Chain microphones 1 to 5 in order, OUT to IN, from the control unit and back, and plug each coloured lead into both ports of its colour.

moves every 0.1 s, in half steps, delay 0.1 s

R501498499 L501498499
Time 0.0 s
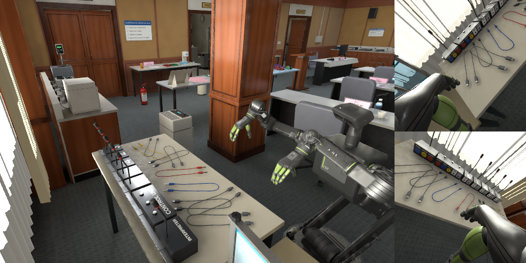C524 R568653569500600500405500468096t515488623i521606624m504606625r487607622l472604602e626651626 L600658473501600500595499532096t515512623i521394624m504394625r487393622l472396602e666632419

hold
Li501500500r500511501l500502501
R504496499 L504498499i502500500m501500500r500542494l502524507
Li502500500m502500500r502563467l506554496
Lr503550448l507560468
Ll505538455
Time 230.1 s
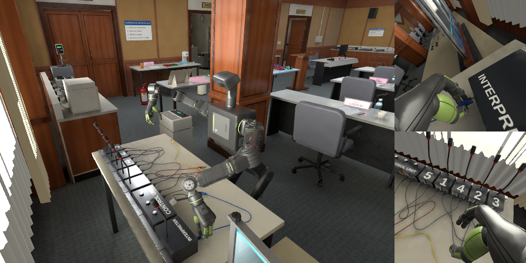C524 R429640614548587488423535447044t515517624i524576625m507577625r490541566l479539560e462618693 L502700428498600498435500576007t516466625i524443626m506445625r490457556l478458551e557629471

L489498494t502472488i496515493m499512494l501501501
L486498494t504461480i495521490m499518490
L483498494t507458476i496523489m499521488
L482498493t508454472i494524488m499523486l500499499
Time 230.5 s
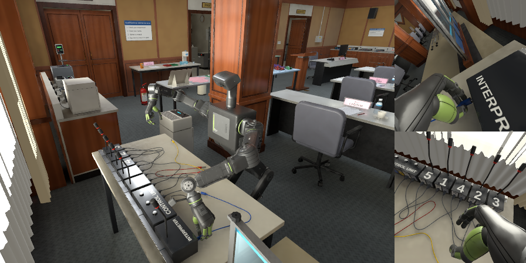C524 R429640614548587488423535447044t515517624i524576625m507577625r490541566l479539560e462618693 L501700427498600498435500576006t514465624i524444625m506445625r490457557l479459552e555630471

L482498493t508452469i493525487m499524485r500499499
L479498493i494526486
L479498493m498525484
L477498494i493527486
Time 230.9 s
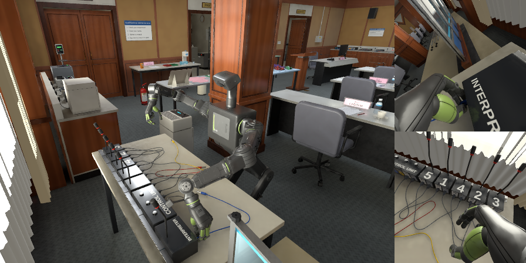C524 R429640614548587488423535447044t515517624i524576625m507577625r490541566l479539560e462618693 L498700425499600498434501576004t514463624i524444626m506445625r490457556l478458551e551631473

L477498494
L477498494
hold
hold
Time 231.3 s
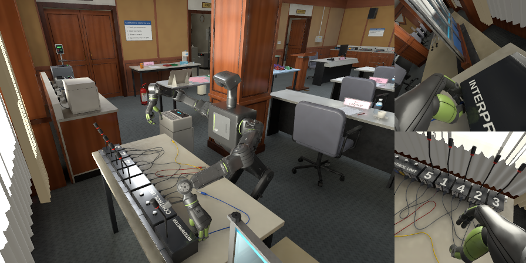C524 R430640614547587488423535447044t515517624i524576625m507577625r490541566l479539560e462618693 L498700424499600498434501575004t513463624i525444626m506445625r490457556l478458551e549631474

hold
L476498496
L477498497
L487498499
L500496500
L503496503500504503500
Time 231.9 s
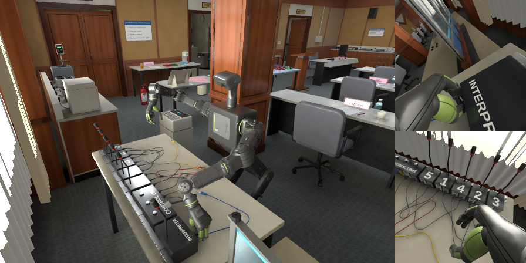C524 R430640614547587488423535447044t515517624i524576625m507577625r490541566l479539560e462618693 L498700424499600498434501575004t514463624i525444626m506444626r490457556l478458551e549631474

L504498504
L503496506
hold
hold
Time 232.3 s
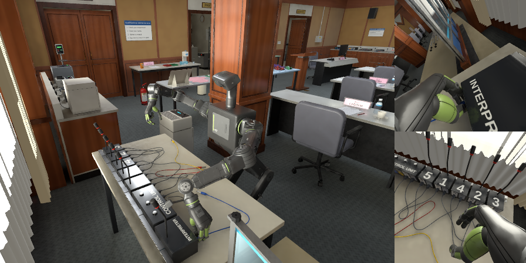C524 R429640614548587488423535447044t515517624i524576625m507577625r490541566l479539560e462618693 L498700425498600498435500576004t515463624i525444626m507445625r490457556l478458551e552630472

hold
L500498503t507453470i492527486
L499498501t505465482i495517492m498515491r500501502l500501501
Lt501494497i499498498m499495498r500501503l501502505
